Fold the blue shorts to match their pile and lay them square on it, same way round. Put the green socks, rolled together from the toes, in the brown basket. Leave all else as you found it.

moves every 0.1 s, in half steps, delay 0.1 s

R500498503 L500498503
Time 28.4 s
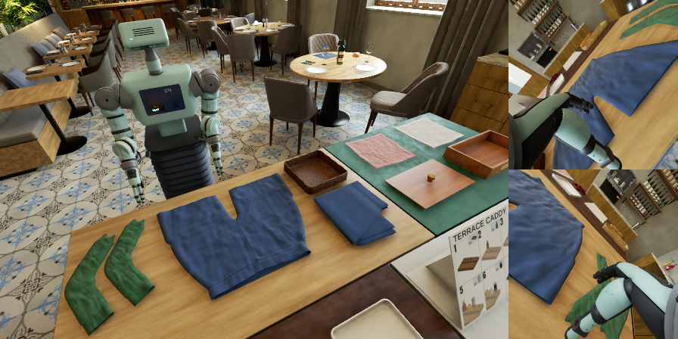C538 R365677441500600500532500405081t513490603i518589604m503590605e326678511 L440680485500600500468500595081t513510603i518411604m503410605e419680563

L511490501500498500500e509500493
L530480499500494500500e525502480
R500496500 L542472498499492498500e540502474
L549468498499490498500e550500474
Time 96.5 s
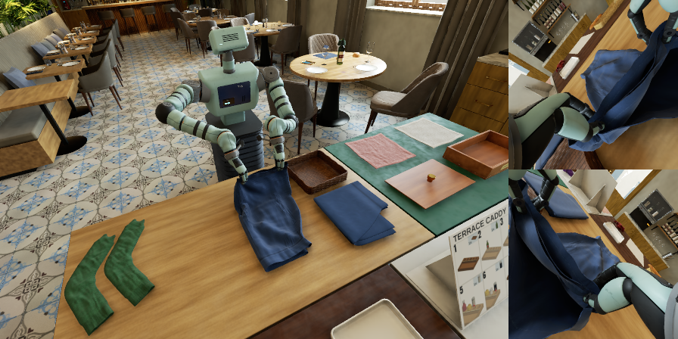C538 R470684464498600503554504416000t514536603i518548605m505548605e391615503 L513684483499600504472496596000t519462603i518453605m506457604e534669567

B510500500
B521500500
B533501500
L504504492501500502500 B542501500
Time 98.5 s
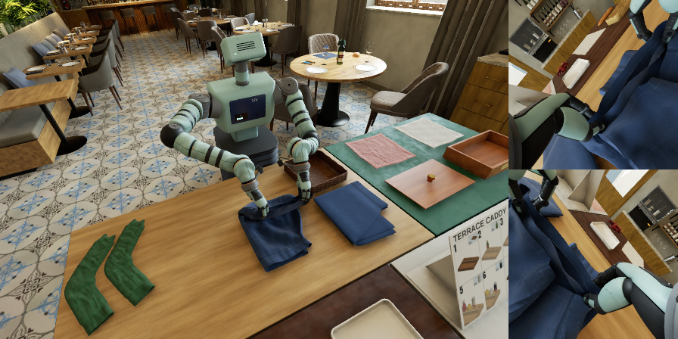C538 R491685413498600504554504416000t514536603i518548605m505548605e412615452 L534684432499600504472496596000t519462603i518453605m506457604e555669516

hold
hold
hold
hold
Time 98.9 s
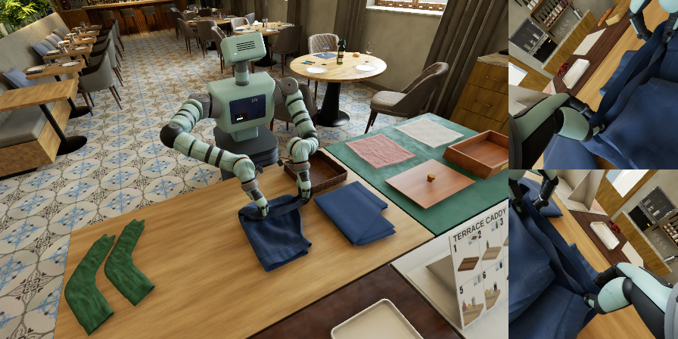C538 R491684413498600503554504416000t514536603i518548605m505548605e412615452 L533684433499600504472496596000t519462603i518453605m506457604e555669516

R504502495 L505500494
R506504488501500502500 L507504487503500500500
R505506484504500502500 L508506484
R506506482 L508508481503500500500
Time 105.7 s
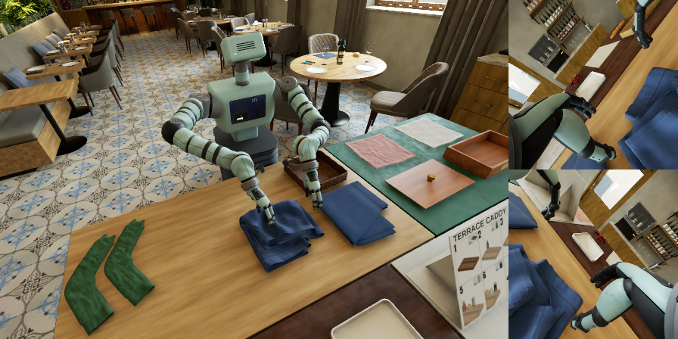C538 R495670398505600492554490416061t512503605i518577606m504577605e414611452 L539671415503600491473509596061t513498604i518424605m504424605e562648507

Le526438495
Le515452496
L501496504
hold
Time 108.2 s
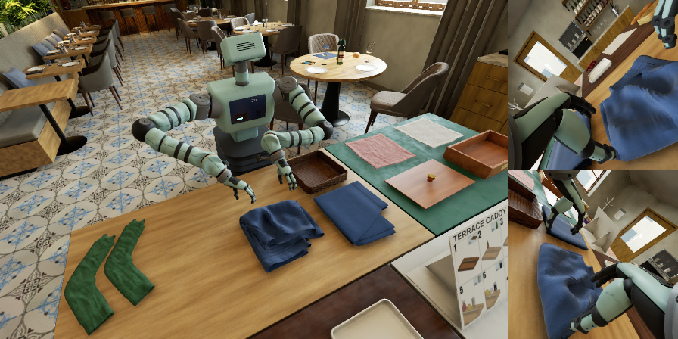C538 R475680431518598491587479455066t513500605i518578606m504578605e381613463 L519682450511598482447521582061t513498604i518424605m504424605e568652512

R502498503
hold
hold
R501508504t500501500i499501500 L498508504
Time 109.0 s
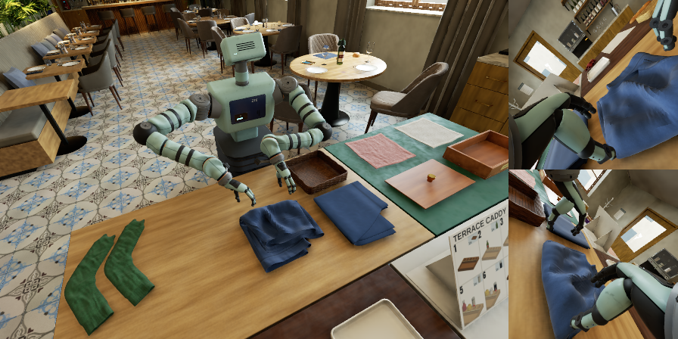C538 R475686431519598490587479455063t513502605i518578606m504577605e381617463 L518687450512598482447521582061t513498604i518424605m504424605e567654512

R504534505499504498500t500501500i500499500m500499500 L497534500498502501500e498504501
R504536505t500498500i500501500m500501500 L499534498497502500500e498502501
R504536505 L502534499499502498500
R504536502 L500534500
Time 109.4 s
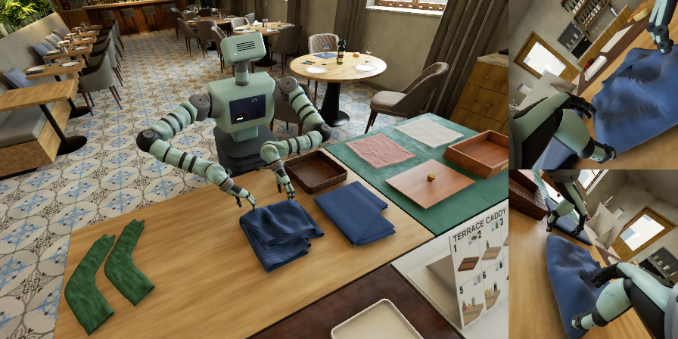C538 R476694432520598490585478453062t513502605i518577606m504577605e382625463 L518695449512597481448522582061t513498604i518424605m504424605e566656513

R506536501 L502532499
R504532499 L503530498
R506530501 L503528498
R504528499 L502526499
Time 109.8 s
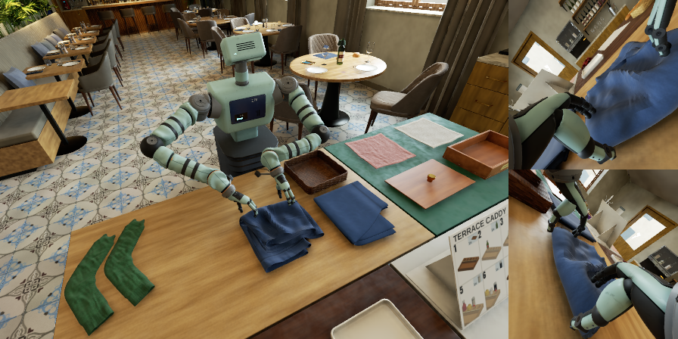C538 R477702431520598490585478453063t513502605i518578606m504578605e384632462 L518703448512598482448522583061t513498604i518424605m504424605e565658513

R504522499 L502522499
R503510500 L501512502
R501502502
hold
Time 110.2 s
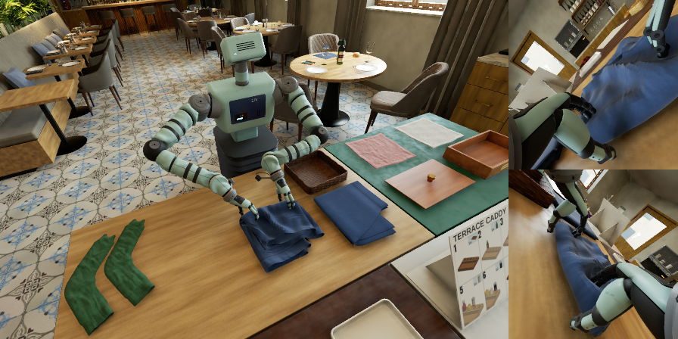C538 R477707431520598490585478453063t513502605i518578606m504578605e385636462 L518707447512598482448522583061t513498604i518424605m504424605e564660514

L501496502
Le501492494
hold
R501496502
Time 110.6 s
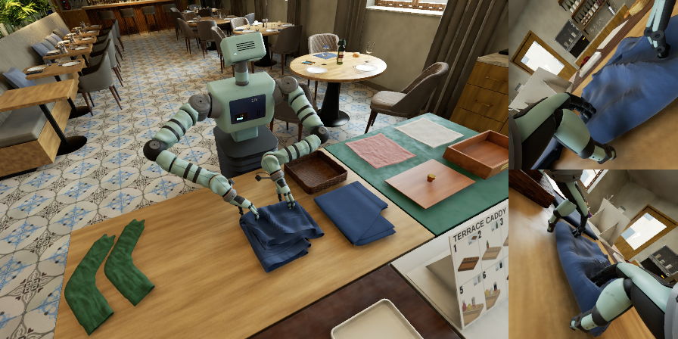C538 R477707431520598490585478453063t513502605i518578606m504578605e385636463 L518707447512598481448522583061t513498604i518424605m504424605e564659513

hold
R501496502
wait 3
R501500502 L501498502
R501502502 L501500502
R502502503
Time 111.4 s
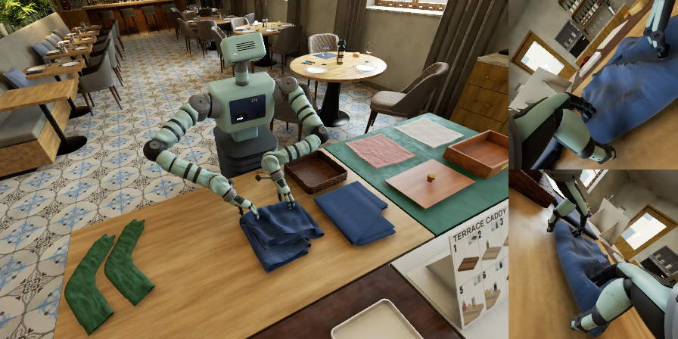C538 R477707430520598490585478453063t513502605i518578606m504578605e385637462 L518707447512598482448522583061t513498604i518424605m504424605e564659513

R502502503 L501500502
R501502502 L501500502
R503502500 L501500504
R504504502 L501502504
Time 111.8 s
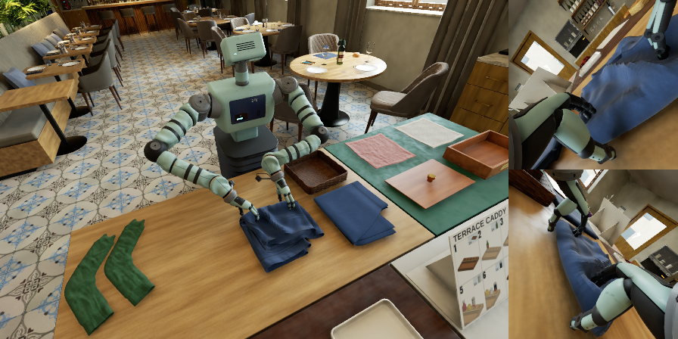C538 R478708430520597490585478453063t513502605i518578606m504578605e386638462 L518708447512598481448522583061t513498604i518424605m504424605e564659514

R502504503 L501502502
L502502499
Rt501500500 L502502499
R501504502499502498500
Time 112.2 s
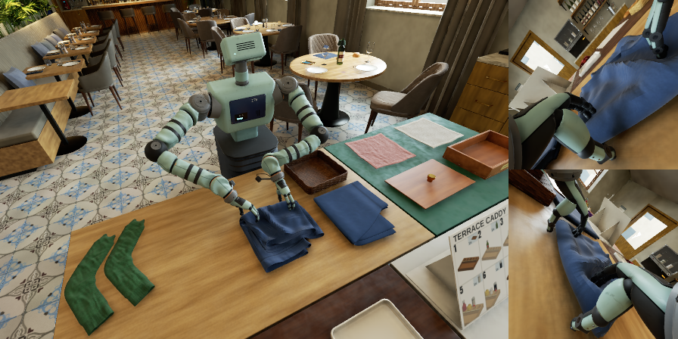C538 R478708430519598490586478453064t512502605i518578606m504578605e386637462 L518708447512598481448522583062t512498604i518424605m504424605e564659513

L501502502
Rt502500500
hold
Rt502500499
hold
Rt503500500
hold
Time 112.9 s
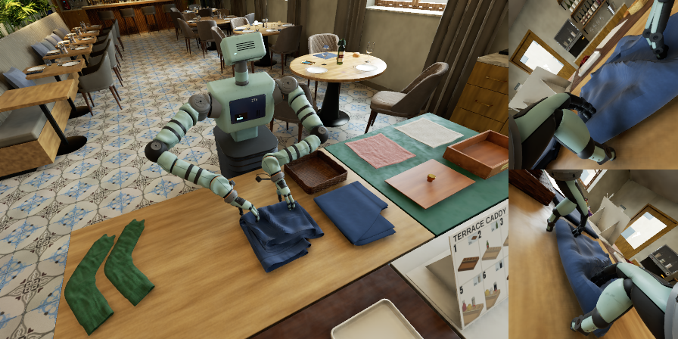C538 R478709430519598489585478453064t512501604i518578606m504578605e386638462 L518709447512598482448522583062t512498604i518424605m504424605e564659513

hold
Rt502504501m500499500 Lt501497501i500501500m500502500
Rt501507501i500496500m500495500 Lt501494500i500505500m500505500
hold
Rt501506500m500495500 Lt500495500i500504500m500505500
Ri500496500m500496500 Lt500498500m500501500
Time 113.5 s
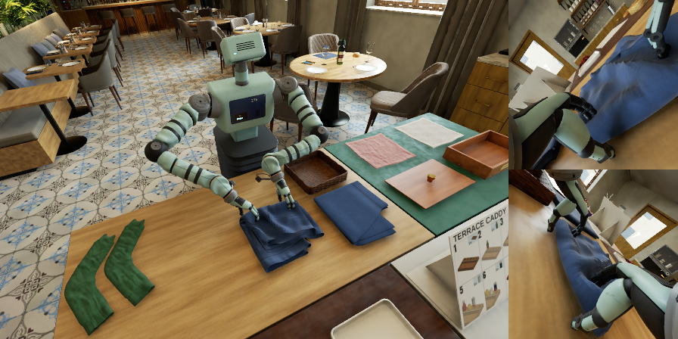C538 R478709430519598489585478453057t512504604i518574606m504573605e386638462 L518709447512598482448522583053t513494604i518429605m504428605e564659513

Rt501505500 Lt501489500i499507500m500504500
Rt501501500i500501500m500500499 Lt501480498i499512499m500506499
Rt501508500i500497500m500497499 Lt501479497i499513498m500508498
Rt501516499i500492499m500495499 Lt499506500i500495500m500499500
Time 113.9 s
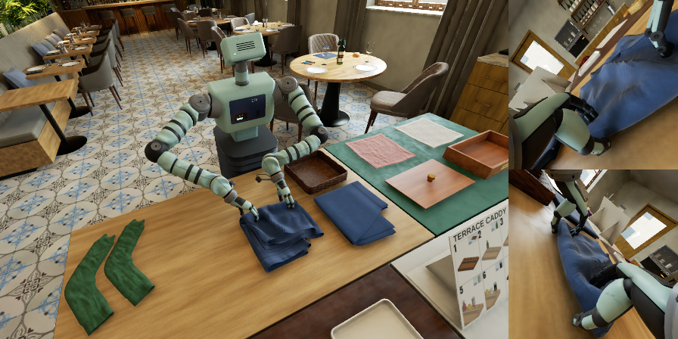C538 R478709430519598489585478453053t512506604i518572606m504571605e386638462 L518709447512598482448522583029t513478603i517439605m504434605e564659514

Rt502524497i500486499m500492499 Lt499514502i501489501
Rt500497500i500501500m500501501 Lt499516502i501488501
Lt500508500i500495500m500498500
R500498503i500507500m500505501 Lt500506500i500501500m500498500
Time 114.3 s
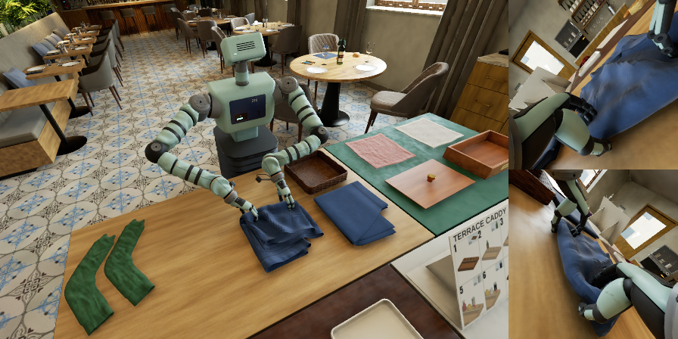C538 R478709430520597489585478453037t513518604i518566605m504567605e386639463 L518709447512598481448522583046t512488605i518428606m504431605e564659514

Rt499492501i500504500m500502500 L501502502t500505499
R500502500t499493501i500501500 L501502502t500505500
Rt499493500
Rt499499500i500499500m500498500 Lt500501500i500501500m500501500
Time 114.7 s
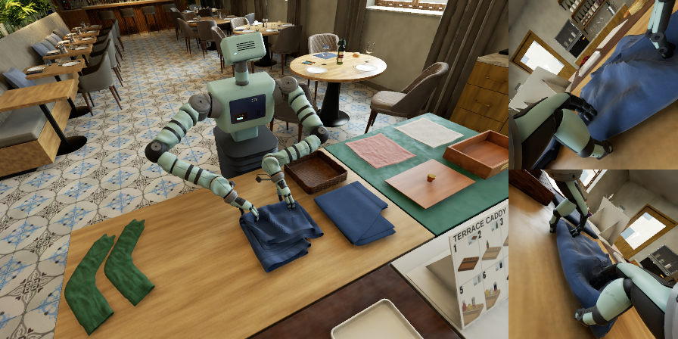C538 R478709430520597489585477452046t513512605i518571605m504570605e386639463 L518709447512598481448522583048t513491604i518430606m504430605e564659514

Rt499503500i500495500m500495500 Lt500496500i500504500m500505500
Li500504500
Ri500495500m500495500 Lt500495500i500505500m500505500
Rt500503500i500498500m500498500 Lt500497500i500502500m500501500
Rt501518496i500489498m500494498 Lt501482497i500512498m500506499
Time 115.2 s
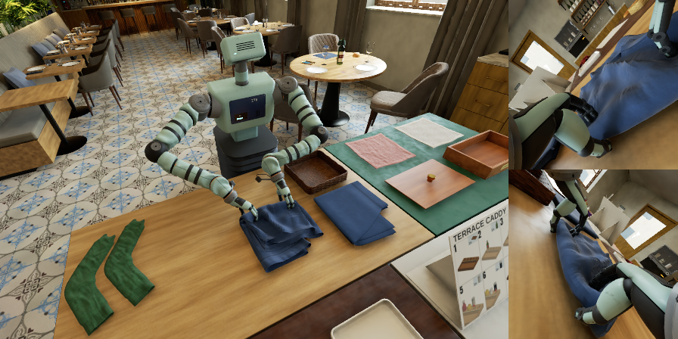C538 R478709430520597489585478452040t513513605i518566605m504566605e386639463 L518709447512598482448522583040t513487604i518434606m504435605e564659514

Rt502530491i500481495m500490497 Lt503469491i499520494m500511497
R501502502t502527491i500482495m500489497 L501500502t503471490i499520494m500512497
Rt500511497i500490498m500493499 Lt501486496i500511498m500508499
R500500503t499499502i500495500m500497501 L501500504t500499501i500505500m500503501
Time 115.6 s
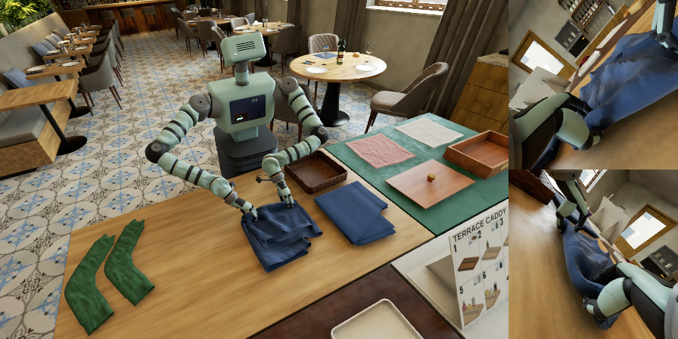C538 R478710430520597489585477453008t515536599i518555603m504557603e386639463 L518709446512598481448522583008t514466600i517447603m504444603e564660514

Rt499495503i500497501 L502502503t499502502i500503501m500502501
R500502503t499495502i500498500 Lt499502501i500502500
Ri500498500 Lt499502501m500502500
R501502502t499497501i500499500m500498500 Lt499502501i500501500
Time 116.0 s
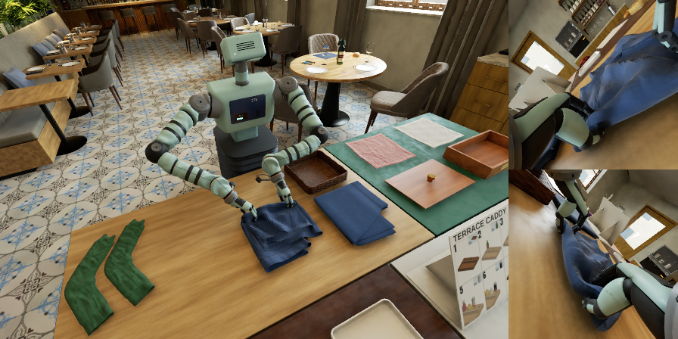C538 R478710430520597489585477453013t514530603i518555604m504557605e386640463 L518709447512597481448522583011t514470602i518448604m504445604e564660514

Ri500500501 L501502502t499503501i500500501
Rt499498501 Li500499501
R501504502t499498500i500501500 Lm500501500
Rt500498500i500501500m500499500 Lt500501500m500500501
R498502501t500499501i500500501 Lt500501501i500500501
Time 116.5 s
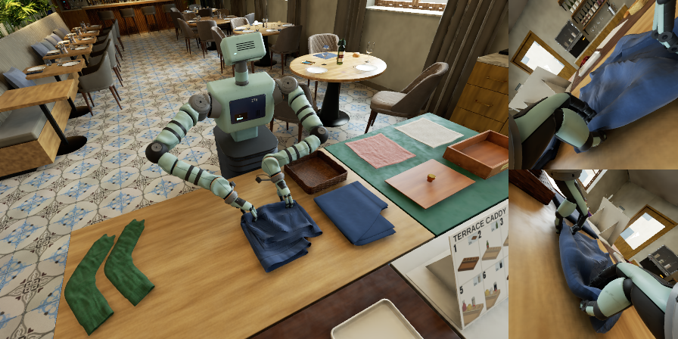C538 R478710430520597489585477453017t513526604i518554604m504556605e386640463 L518710447512597481448523583015t513474604i518448605m504445605e564660514

Rt500502501i500498501m500496501 L503502500t500497501i500503501m500504501
R501504502i500497501 Li500504500m500505500
R501504502t499504500i500495500m500495500 Lt500495500i500506500m500506500
Rt499505500i500494500m500498499 Lt500494500i500506500m500507500
Rt500506500i500493500 Lt500493499i500507499m500502499
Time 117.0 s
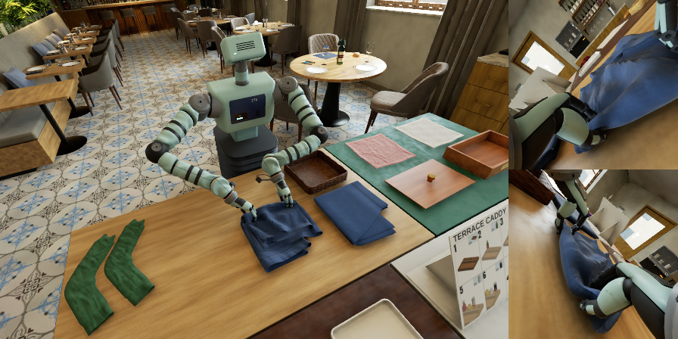C538 R478709430520597489585477453015t513526605i518553606m504555606e386640463 L518709447512597481448523583012t513473605i518450606m504448606e564660514

R500504503t500506499i500498499 L500504503t500495499i500504499m500503499
Rt500508499 L500504503t501484495i499512496m500508497
R498504501t500508497i500491497m500498499 Lt503471487i498521490m500512495
Rt502521491i499481494m500493497 Lt505461477i497529484m501516492
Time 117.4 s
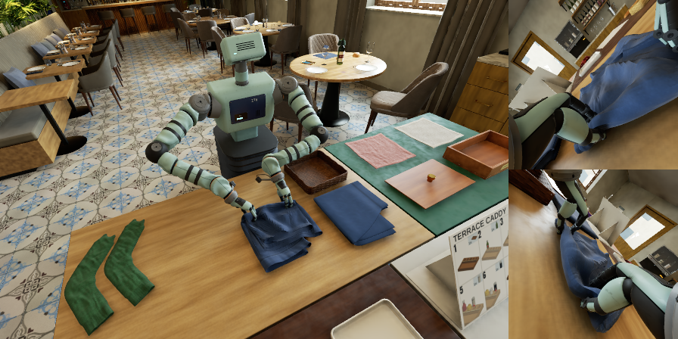C538 R478709430520597489585477453012t513530605i518553606m504555605e386640463 L518709447512597481448523583008t513471605i518452607m504449606e564660514

Rt504532482i498473488m500488495
Rt504534479i498470485m500487494 L501502504t505463478
hold
L501502502
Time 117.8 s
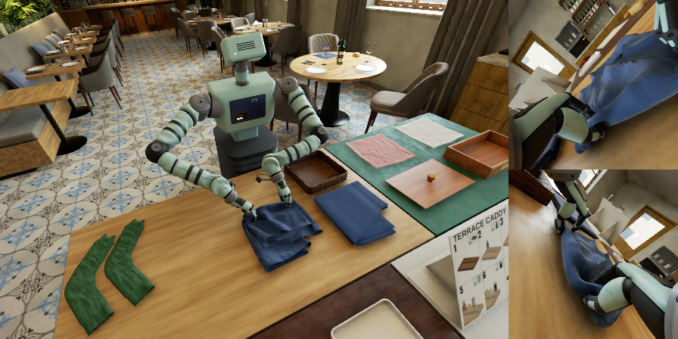C538 R479709430521597489585477453004t513535603i518551606m503552604e386639463 L518709447512597481448523583003t514469605i519454606m508452605e564660514

R497504502
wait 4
R497492500 L500490500500500500500
R499480498 L502478499
R502470496m501489495 L504468495499500498500
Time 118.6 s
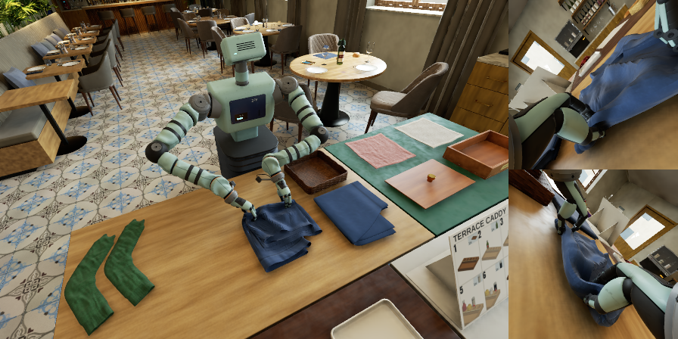C538 R478708430520597489585477453003t513536603i517551606m503552604e386638462 L518708446512597481448523583003t514469605i519454606m508452605e564659513

R502462496498500501500i498471485 L504462495
R502458496 L504458495497500500500
R504456495 L504458495e505478491
R505456494499500498500 L505458494499502498500
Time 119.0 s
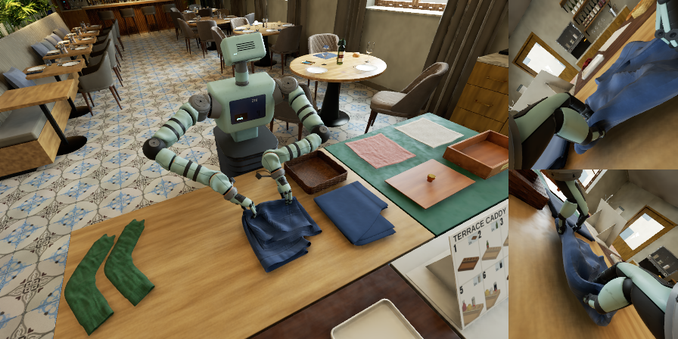C538 R479700428520597488585477453003t513536603i518550606m504552604e386631461 L519700445512597480448524582003t514469605i519454606m508452605e565656512

R505458491498502497500 L505456491498502497500
R507458489 L506456488496502498500
R506456488499502498500 L507456489
R506458488499502498500 L507458489497502500500
